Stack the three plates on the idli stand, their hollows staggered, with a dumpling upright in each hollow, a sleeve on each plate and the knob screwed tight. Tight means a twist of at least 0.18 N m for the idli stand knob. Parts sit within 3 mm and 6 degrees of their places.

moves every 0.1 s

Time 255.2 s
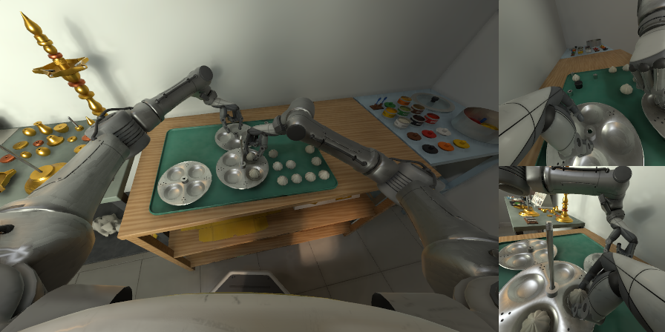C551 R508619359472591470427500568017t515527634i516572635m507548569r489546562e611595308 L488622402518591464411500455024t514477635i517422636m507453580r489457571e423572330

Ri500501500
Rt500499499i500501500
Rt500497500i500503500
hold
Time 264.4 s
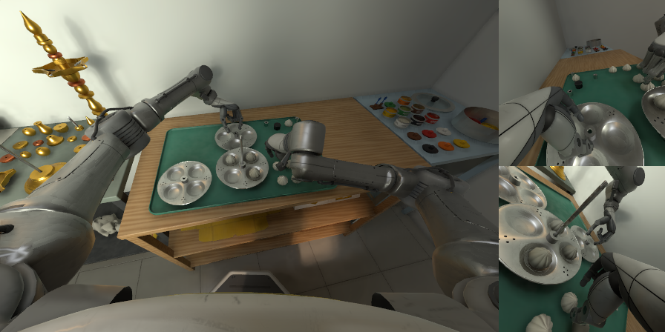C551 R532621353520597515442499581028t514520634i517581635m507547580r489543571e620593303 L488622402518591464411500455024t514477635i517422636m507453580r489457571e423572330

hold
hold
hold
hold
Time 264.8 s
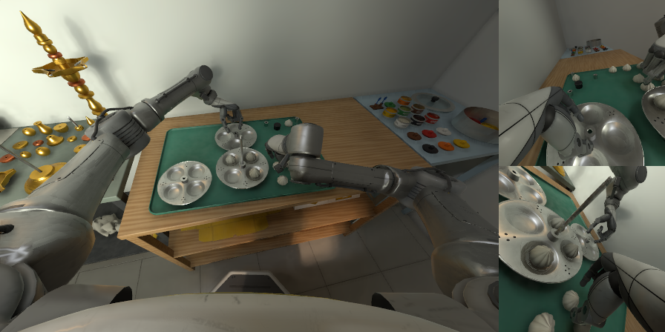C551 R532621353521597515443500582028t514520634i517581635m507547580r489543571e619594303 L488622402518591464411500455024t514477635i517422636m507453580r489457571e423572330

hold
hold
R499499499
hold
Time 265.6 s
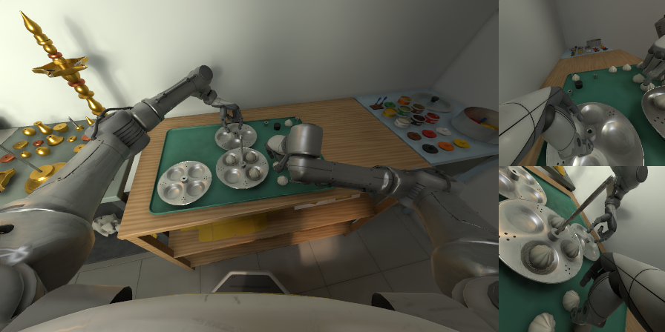C551 R532622353521597515443500582028t514520634i517581635m507547580r489543571e619594303 L488622402518591464411500455024t514477635i517422636m507453580r489457571e423572330

R502512502
R503513501
R503511501
R502507500t501502500
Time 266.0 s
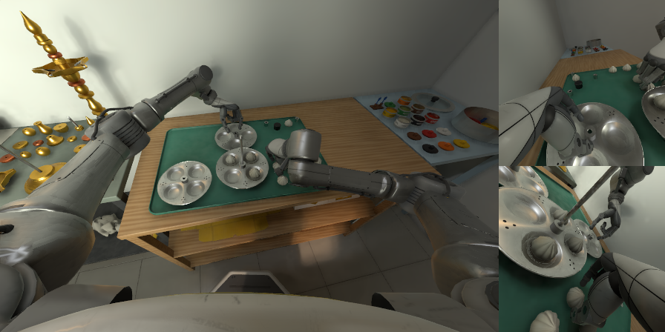C551 R533627354521597515443500582027t514520634i517581635m507547580r489543571e620597301 L488622402518591464411500455024t514477635i517422636m507453580r489457571e423572330

R501504499t501506500i500496500
R500502499i500493500
Rt501505500i500491500
Rt501504500i500496500
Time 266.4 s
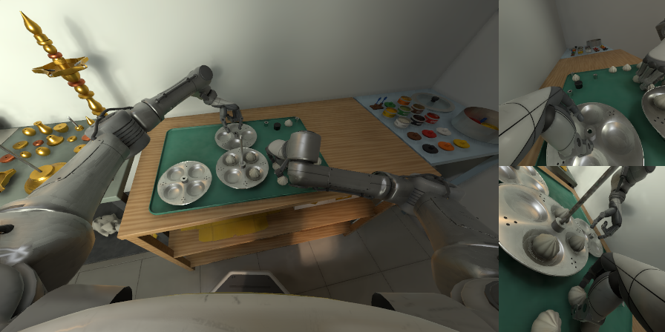C551 R533628354521597515443500582020t514525634i516575635m507547580r489543571e620597300 L488622402518591464411500455024t514477635i517422636m507453580r489457571e423572330

Rt500503499i500499499
Rt500507498i500496499m500500497r500500497
Rt500507498
Rt500506499i501494499m500500496r500500497
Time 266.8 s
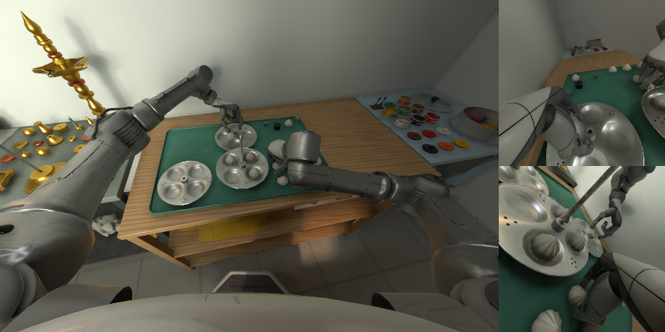C551 R533628354521597515443500582018t515528634i516575635m507547578r489543569e620597300 L488622402518591464411500455024t514477635i517422636m507453580r489457571e423572330

R500498500t500505499i501493499m500500497r500500497
R499493501t500505499m500500497r500500497
R498486501t500506499m500500497r500500497
R494475498500498500500t500506499m500500497r500501497
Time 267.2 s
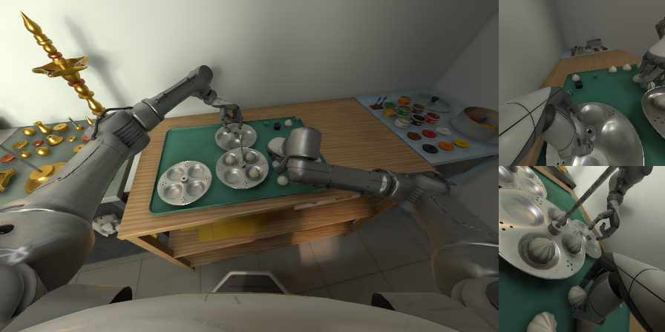C551 R533625354521597515443500582017t515528634i517574635m507547574r489543565e620596301 L488622402518591464411500455024t514477635i517422636m507453580r489457571e423572330

R490465493500497500500t500507499m500500497
R484462480500496500500t500507499m500500497r500501498
R478466468500495499500t500506499i501494499m500501497r500501498
R471474461500494499500t500506499i501493499
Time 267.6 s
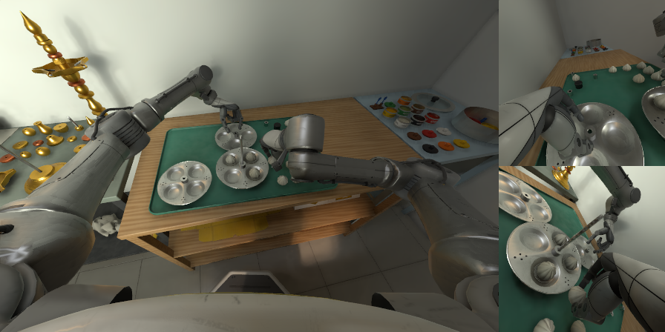C551 R526611346520596517438500578016t515528634i517574635m507548570r489545562e616591307 L488622402518591464411500455024t514477635i517422636m507453580r489457571e423572330

R465482461500495500500t500506499r500501499
R458490465499495500500t499506499
R452497472499494500500t500507499e453502522 L500499499
R450505482499494499500t500507499
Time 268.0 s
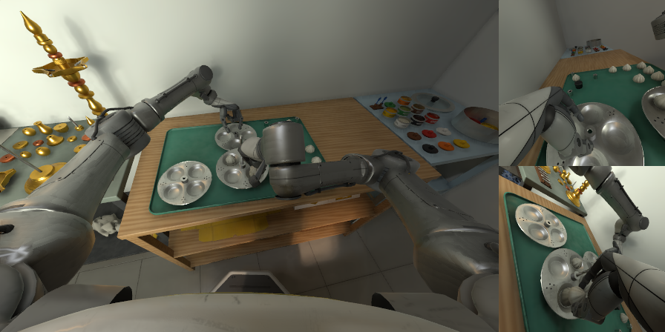C551 R508608333519597518432500573016t515528634i517573635m507548569r489546562e599591316 L488622402519591464411500455024t514477635i517422636m507453580r489457571e424572330

R452511492500495500500t500508499
R459514501500496501500t500507498
R469514506500496501500t500507498i500493498
R481510506t499507498
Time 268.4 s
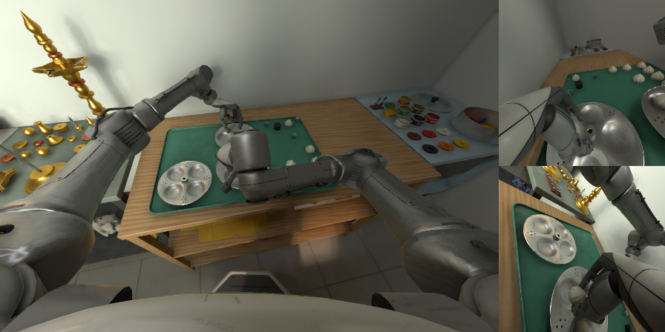C551 R493613334519596519428501569016t515529634i517573635m507548569r489546562e585594320 L489622402519591464411500455024t514477635i517422636m507453580r489457571e424571330

R490507504t499506499
R496503502500499501500t500507499i501494499
Rt500507499
Rt500507498
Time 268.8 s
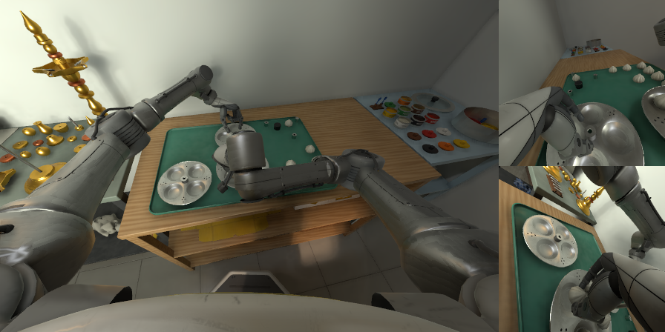C551 R491615335518597519427500568015t515529634i517573635m507548569r489546562e583594320 L489622402519591464411500455024t514477635i517422636m507453580r489457571e424571330

Rt500507499
Rt499506499
Rt499506499
R501501499t499506498
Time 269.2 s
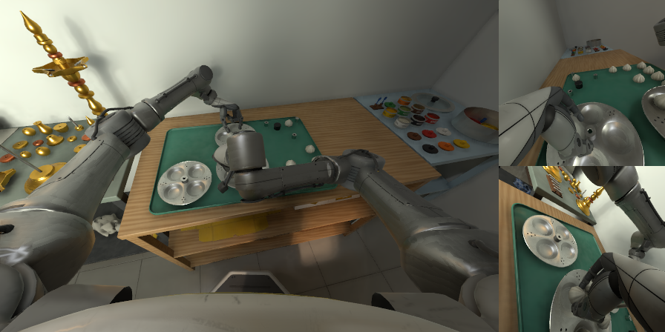C551 R491615335518597519427500568015t515529634i517572635m507548569r489546562e583594320 L488622402519591464411500455024t514477635i517422636m507453580r489457571e424571330

R501505499t499507498
R501507499t499507498
R501507499t499506499
R501505499t499503499i500497499
